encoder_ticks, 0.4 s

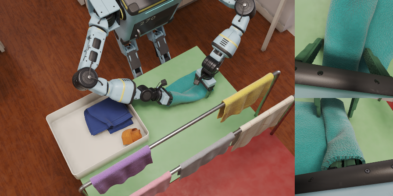R joints 99 49 -117 109 -151 0 -173, 464 -88 829, 31 80 -52, 90 -6 43, 3. L joints 112 20 -120 94 90 -50 -16, 473 54 801, 1 -17 -98, -100 0 -1, 93. Torso joints 442. Base. Camera 1150 -612 2372, -44 22 -87, 51 86 -4
3169,2600,717,3283,329,2047,80,3,3322,2271,686,3117,3071,1474,1864,93,442,0,0,2048

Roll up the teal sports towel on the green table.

3165,2599,717,3279,329,2045,79,3,3335,2272,680,3124,3083,1476,1864,87,444,0,0,2048
